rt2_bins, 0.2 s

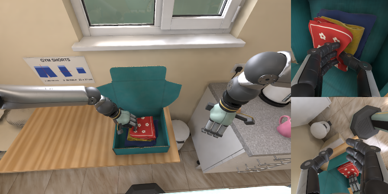R 367 -304 240, 1 0 -100, -87 49 -1, 31, tips 0 -25 145, 23 24 147, 0 24 146, -23 24 147. L 473 48 81, 0 -47 -88, 0 88 -47, 2, tips 0 7 142, 23 -7 146, 0 -12 147, -23 -7 145. Base. Camera 133 -6 717, 66 -4 -75, -6 -100 0

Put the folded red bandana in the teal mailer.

0 128 128 128 128 128 128 191 128 128 128 128 128 128 128 128 128 128 128 128 128 129 127 128 128 128 255 128 128 128 128 128 128 128 128 128 128 128 128 128 128 128
